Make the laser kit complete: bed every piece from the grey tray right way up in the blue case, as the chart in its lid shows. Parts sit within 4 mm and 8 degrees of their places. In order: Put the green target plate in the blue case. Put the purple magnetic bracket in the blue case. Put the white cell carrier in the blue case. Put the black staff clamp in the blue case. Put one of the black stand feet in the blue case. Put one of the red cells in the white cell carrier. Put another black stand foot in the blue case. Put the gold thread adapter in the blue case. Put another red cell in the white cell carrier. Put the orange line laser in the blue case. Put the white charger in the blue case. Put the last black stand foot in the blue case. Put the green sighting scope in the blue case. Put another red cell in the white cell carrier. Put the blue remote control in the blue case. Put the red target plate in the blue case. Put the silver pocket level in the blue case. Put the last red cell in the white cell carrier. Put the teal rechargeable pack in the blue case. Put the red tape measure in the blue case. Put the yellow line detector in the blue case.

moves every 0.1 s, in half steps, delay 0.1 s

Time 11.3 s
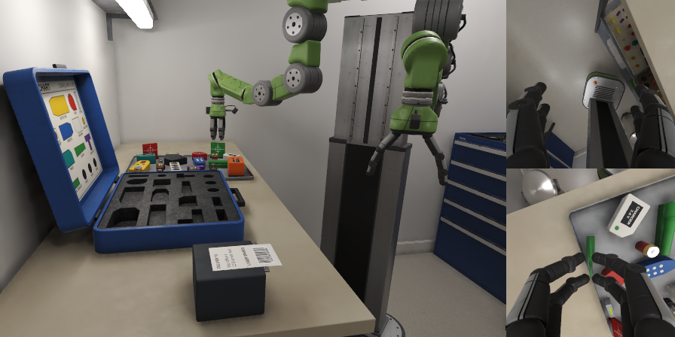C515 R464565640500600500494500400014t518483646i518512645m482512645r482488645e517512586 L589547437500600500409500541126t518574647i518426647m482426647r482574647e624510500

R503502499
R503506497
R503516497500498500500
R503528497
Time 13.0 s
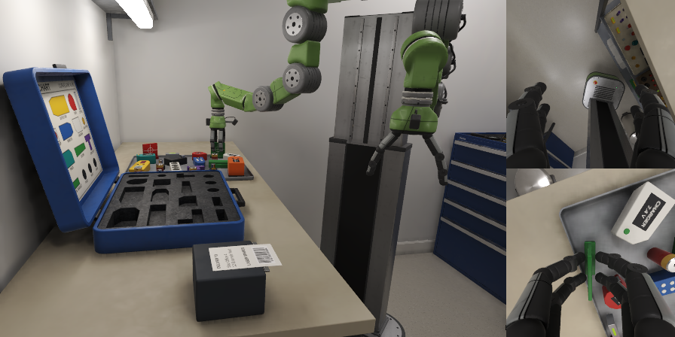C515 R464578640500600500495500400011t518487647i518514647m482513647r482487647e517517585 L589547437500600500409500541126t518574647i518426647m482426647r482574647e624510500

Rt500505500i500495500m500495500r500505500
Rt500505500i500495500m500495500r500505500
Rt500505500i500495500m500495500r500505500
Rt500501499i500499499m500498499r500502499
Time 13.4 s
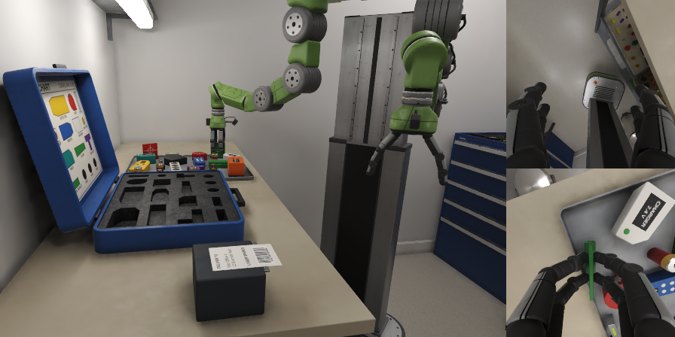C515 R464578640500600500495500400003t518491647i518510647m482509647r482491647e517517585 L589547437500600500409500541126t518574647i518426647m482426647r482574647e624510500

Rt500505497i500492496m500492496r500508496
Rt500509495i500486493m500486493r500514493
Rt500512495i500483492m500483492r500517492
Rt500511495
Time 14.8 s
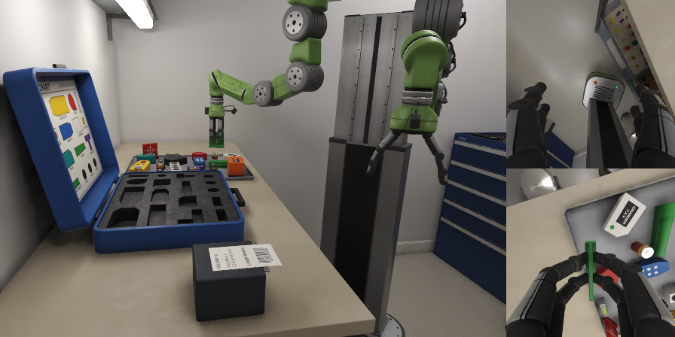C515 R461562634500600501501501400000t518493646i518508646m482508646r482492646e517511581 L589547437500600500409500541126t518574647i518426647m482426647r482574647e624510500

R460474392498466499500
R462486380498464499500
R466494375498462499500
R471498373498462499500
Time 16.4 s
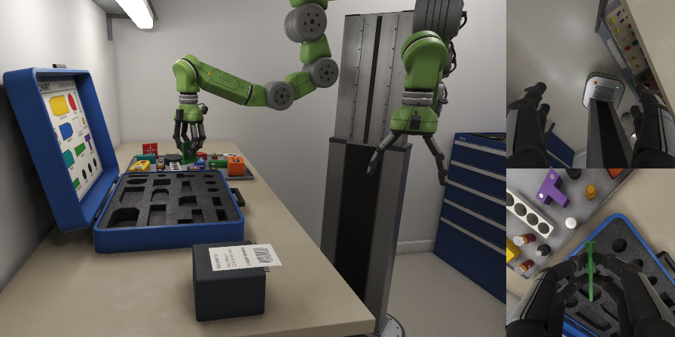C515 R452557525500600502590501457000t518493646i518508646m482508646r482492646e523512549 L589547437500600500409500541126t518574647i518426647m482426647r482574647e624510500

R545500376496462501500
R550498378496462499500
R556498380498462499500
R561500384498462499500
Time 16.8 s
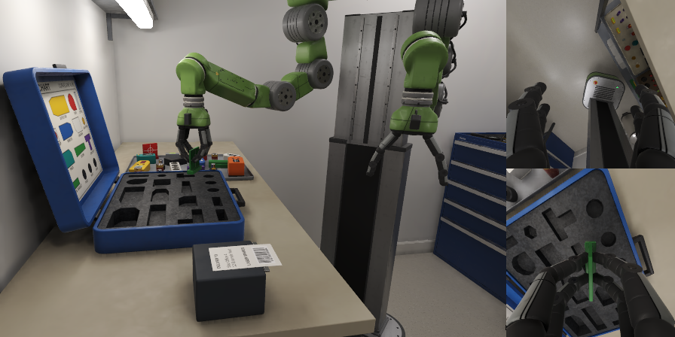C515 R462557497500600501599500484000t518493646i518508646m482508646r482492646e522512541 L589547437500600500409500541126t518574647i518426647m482426647r482574647e624510501

R563500391497462501500
R563504397497462501500
R556512416496468499500
R544518437496476499500
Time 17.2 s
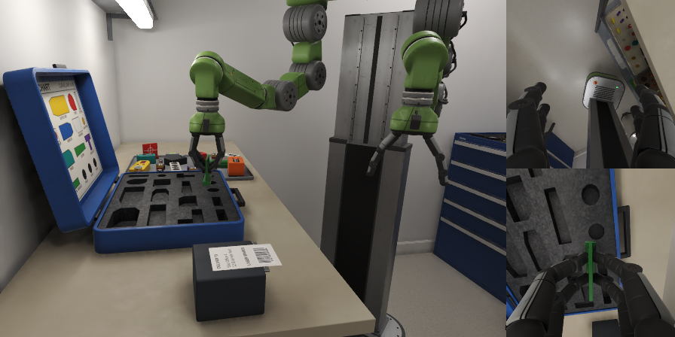C515 R476558474499600501599501512000t518493646i518508646m482508646r482492646e523512531 L589547437500600500409500541126t518574647i518426647m482426647r482574647e624510501

R528520463498486499500
R514518484498494499500
R505512498
R500504500
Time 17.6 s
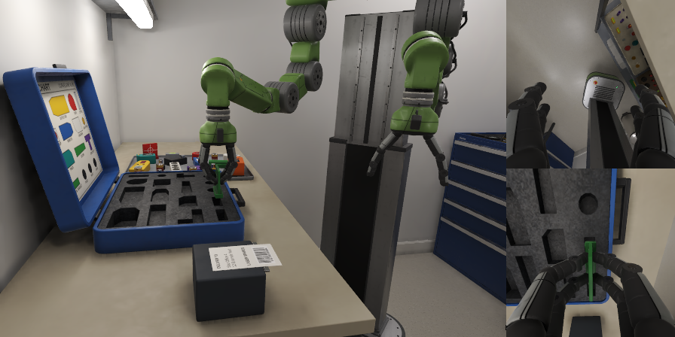C515 R481562466500600501598500521000t518493646i518508646m482508646r482492646e524513529 L589547437500600500409500541126t518574647i518426647m482426647r482574647e624510501

hold
hold
hold
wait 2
R501500504
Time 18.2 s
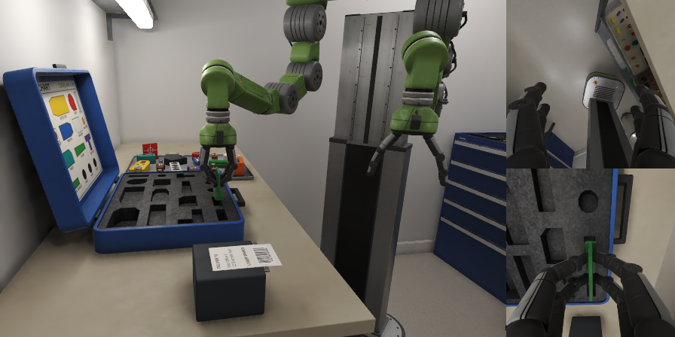C515 R481563466500600500598500521000t518493646i518508646m482508646r482492646e524513529 L589547437500600500409500541126t518574647i518426647m482426647r482574647e624510501

hold
R501498504
hold
hold
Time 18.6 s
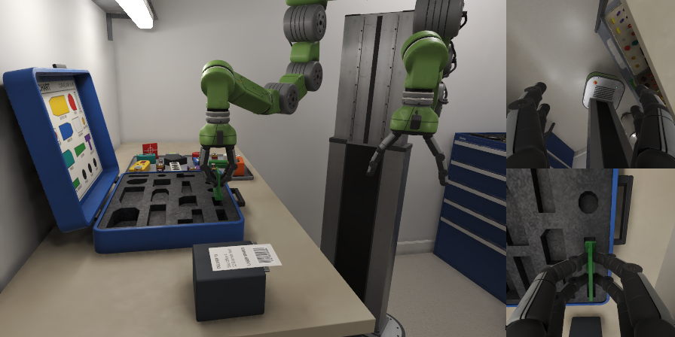C515 R481563467500600500598500521000t518493646i518508646m482508646r482492646e524513529 L589547437500600500409500541126t518574647i518426647m482426647r482574647e624510501

R499504504500498500500
R497508508500496500500
R500508506
R501506504
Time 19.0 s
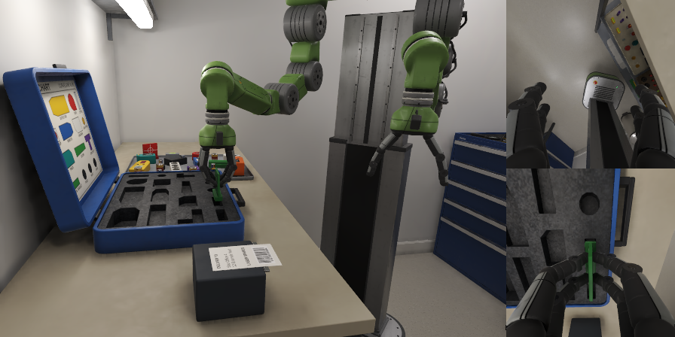C515 R480564468500600500597500523000t518493646i518508646m482508646r482492646e524514530 L589547437500600500409500541126t518574647i518426647m482426647r482574647e624510501

R501504503
R502504501
R502502501
hold
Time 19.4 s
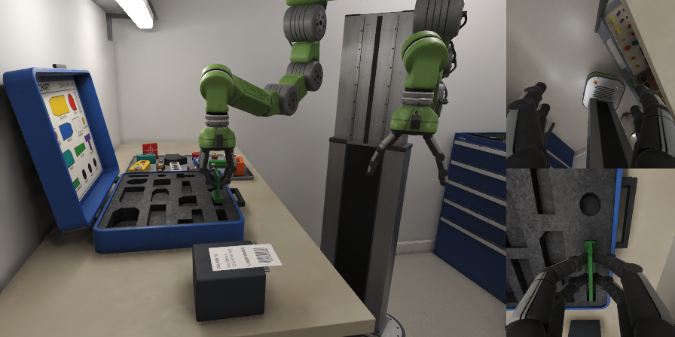C515 R480565468500600500597500523000t518493646i518508646m482508646r482492646e524514530 L589547437500600500409500541126t518574647i518426647m482426647r482574647e624510501

hold
R501500503
R502502501
R503506499
R502508501
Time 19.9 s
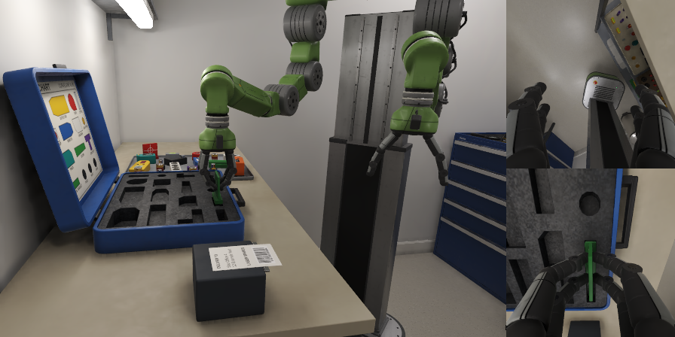C515 R480566467500600500597500523000t518493646i518508646m482508646r482492646e524515530 L589547437500600500409500541126t518574647i518426647m482426647r482574647e624510501

R502508501
R501508503
R501508503
R499510502
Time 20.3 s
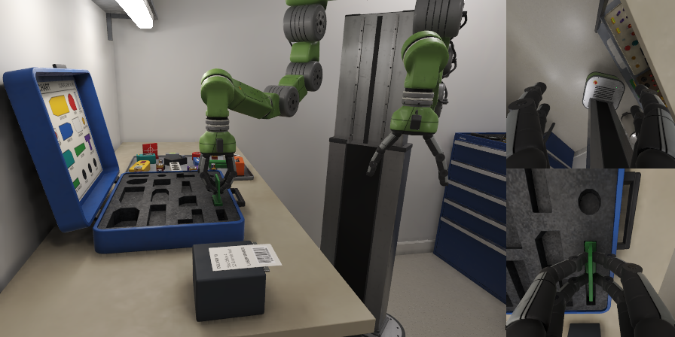C515 R480569467500600500597500523000t518493646i518508646m482508646r482492646e524516530 L589547437500600500409500541126t518574647i518426647m482426647r482574647e624510501

R500510500
R502510501i500485493r500516492
R501510503
R501508503
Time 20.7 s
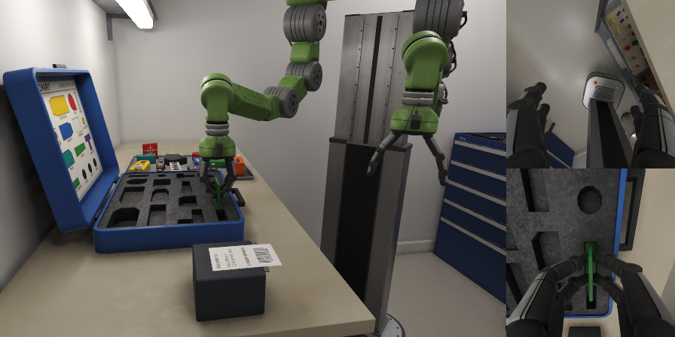C515 R480571467500600500597500523000t518493646i518508646m482508646r482492646e524517530 L589547437500600500409500541126t518574647i518426647m482426647r482574647e624510501

R501508503
R502510501
R502508501
R501502503
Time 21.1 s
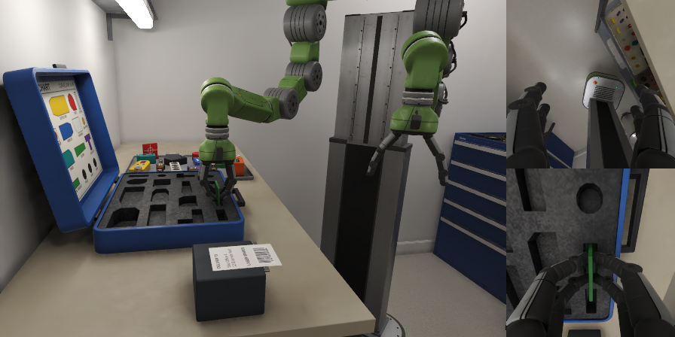C515 R480573467500600500597500523000t518493646i518508646m482508646r482492646e524517530 L589547437500600500409500541126t518574647i518426647m482426647r482574647e624510501

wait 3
R502502501t500505498i500492497m500492497r500508497
Rt500499500i500499500m500499500r500501500
Ri500501500m500501500r500499500
R501500503t500499500i500502500m500502500r500499500
R499498502t500498500i500502500m500502500r500498500
R499494502t500497500i500503500m500503500r500498500
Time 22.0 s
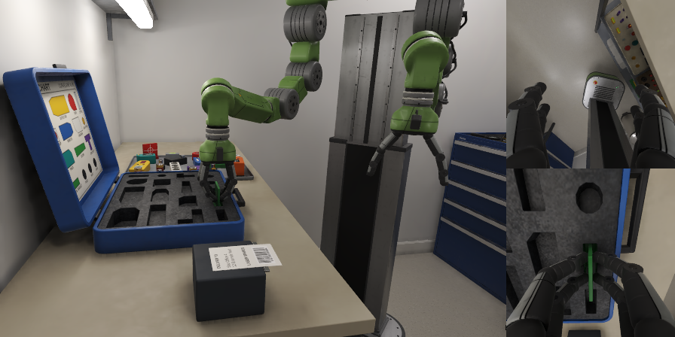C515 R480573467500600500597500523004t518491647i518510646m482510647r482490647e524517530 L589547437500600500409500541126t518574647i518426647m482426647r482574647e624510501

R501484503t500491500i500508500m500508500r500491500
R501472503t500489500i500511500m500511500r500488500
R501452504m500510500r500490500
R495436509500502500500t500495500
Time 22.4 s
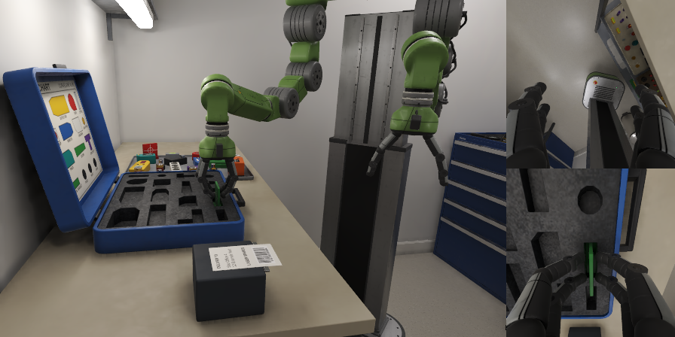C515 R480569467500600500597500523022t518481647i518519646m482518647r482481647e524515530 L589547437500600500409500541126t518574647i518426647m482426647r482574647e624510501

R482436526500512500500
R468446548500522500500
R449466575500532500500
R437486598503542499500
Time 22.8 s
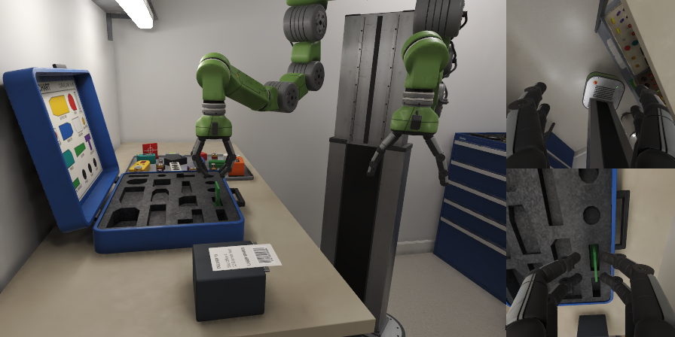C515 R475556475499600499599501511028t518478647i518522646m482522647r482478647e523512534 L589547437500600500409500541126t518574647i518426647m482426647r482574647e624510501

R433500614503548499500
R435508621502550501500
R442514626502550501500
R449516628502552501500
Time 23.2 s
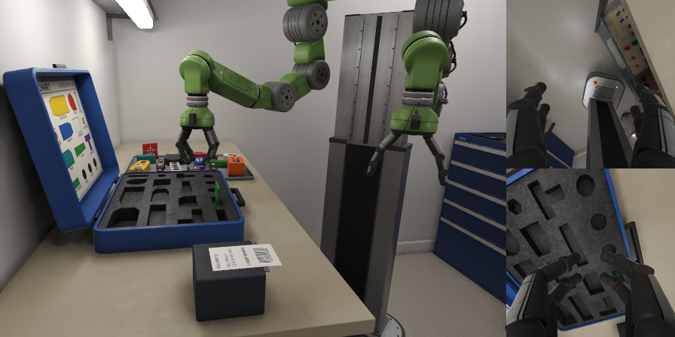C515 R460557500500600499597500475028t518478647i518522646m482522647r482478647e522514544 L589547437500600500409500541126t518574647i518426647m482426647r482574647e624510501

R457518631502552501500
R463518633503552499500
R470516636502552501500
R478518639502552501500
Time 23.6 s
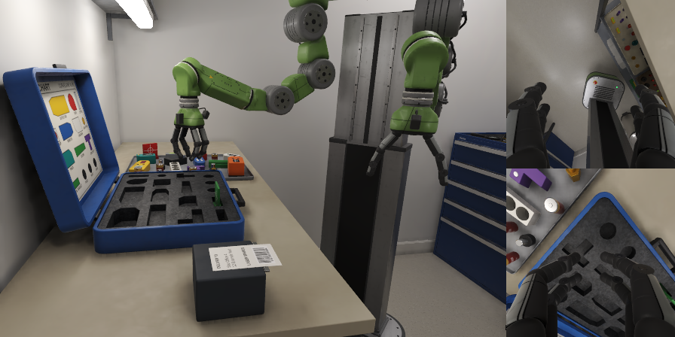C515 R451560528500600499580499440028t518478647i518522646m482522647r482478647e523517552 L589547437500600500409500541126t518574647i518426647m482426647r482574647e624510501

R484518639502552501500
R491520637502552501500
R500528625503550499500
R503536610503544499500
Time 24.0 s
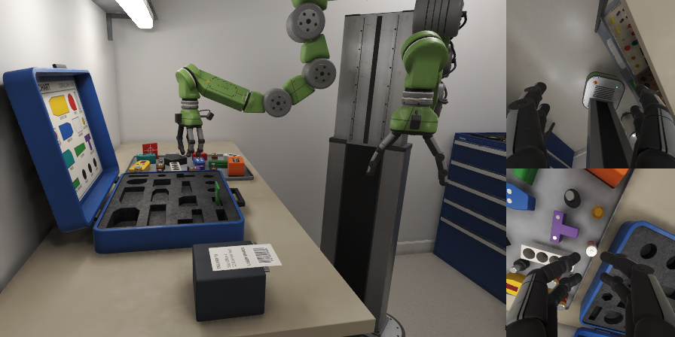C515 R448565558500600499551499414028t518478647i518522646m482522647r482478647e523520559 L589547437500600500409500541126t518574647i518426647m482426647r482574647e624510500

R504542582504532501500
R504542553504520501500
R504536525502510501500
R504524508
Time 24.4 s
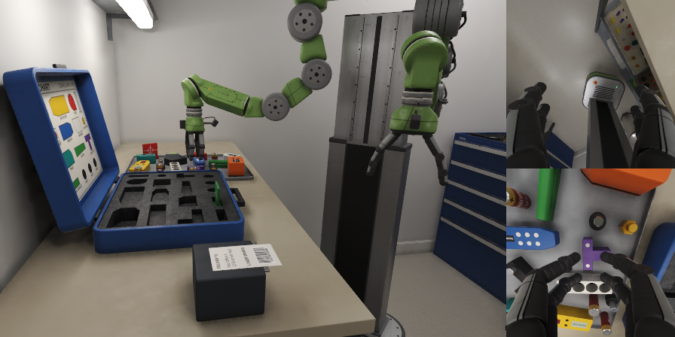C515 R448574573500600500532500405028t518478647i518522646m482522647r482478647e523523561 L589547437500600500409500541126t518574647i518426647m482426647r482574647e624510500

R504512501
hold
R502500501
hold
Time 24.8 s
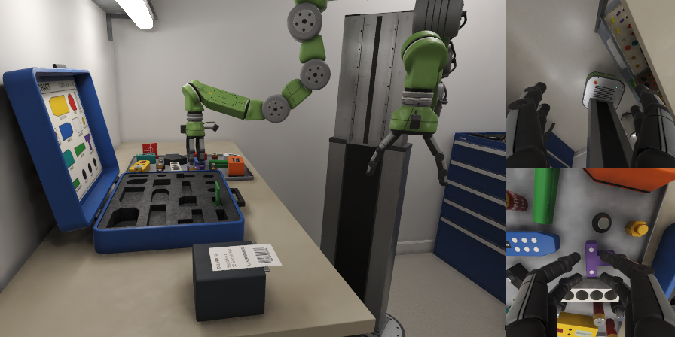C515 R449576573500600500532500405028t518478647i518522646m482522647r482478647e524524561 L589547437500600500409500541126t518574647i518426647m482426647r482574647e624510500

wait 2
R502502501
R503508499
R504518499
R504526501
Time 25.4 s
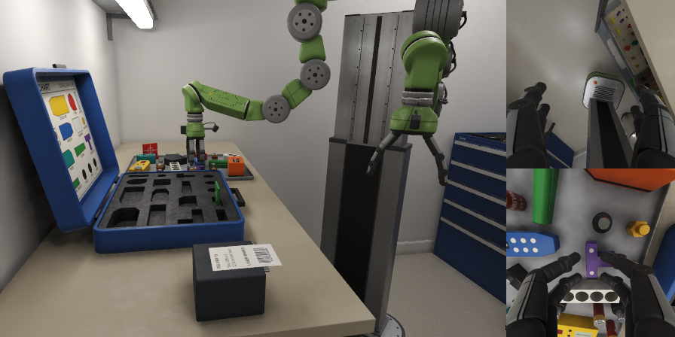C515 R449578573500600500532500405028t518478647i518522646m482522647r482478647e524525561 L589547437500600500409500541126t518574647i518426647m482426647r482574647e624510500

R502522501
R502516501
R502508501
hold
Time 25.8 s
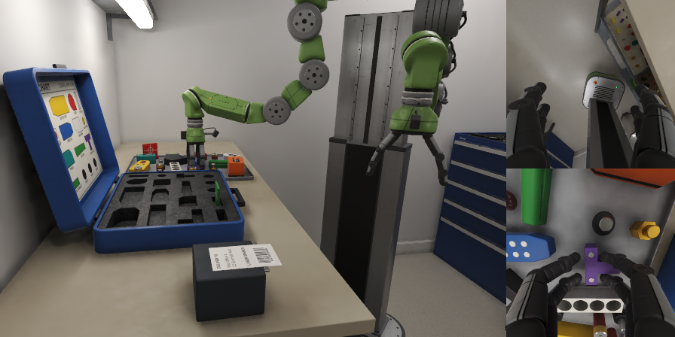C515 R449583573500600500532500405028t518478647i518522646m482522647r482478647e525526561 L589547437500600500409500541126t518574647i518426647m482426647r482574647e624510500

R502500501
hold
Ri500501500
hold
Rt500503500i500498500m500497500r500503500
Rt500505500i500496500m500495500r500505500
Rt500505500r500505500
Rt500505500i500495500m500495500r500505500
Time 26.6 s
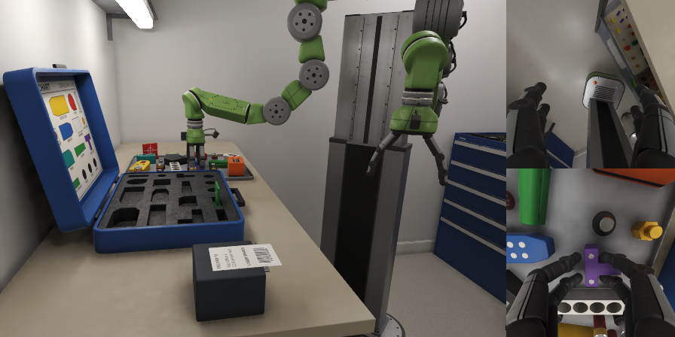C515 R449583573500600500532500405023t518481647i518520646m482520647r482481647e525526561 L589547437500600500409500541126t518574647i518426647m482426647r482574647e624510500

Rt500505500i500495500m500495500r500505500
Rt500500499i500495500m500495500r500501500
Rt500499500i500498500m500497500
Rt500507497i500491496m500491496r500510496
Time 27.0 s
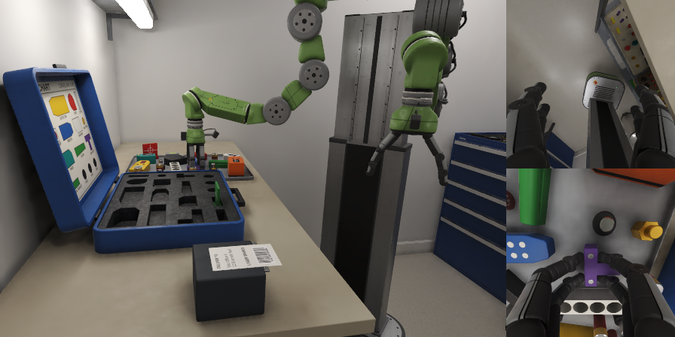C515 R449583573500600500532500405018t518483647i518517647m482516647r482482647e525526561 L589547437500600500409500541126t518574647i518426647m482426647r482574647e624510500

Rt500514495i500484493m500484493r500519492
Rt500519492i500478490m500477489r500526488
R502496501t500517493r500524489
R502488501
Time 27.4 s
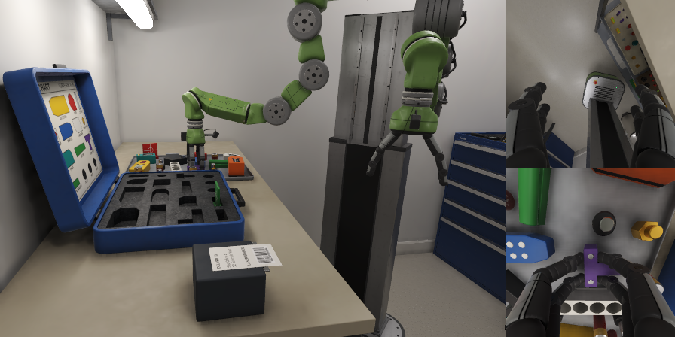C515 R449583573500600500532500405014t518486646i518516646m482515646r482485646e525526561 L589547437500600500409500541126t518574647i518426647m482426647r482574647e624510500

R503476499
R503456499
R501438496500496500500
R501428485500486500500
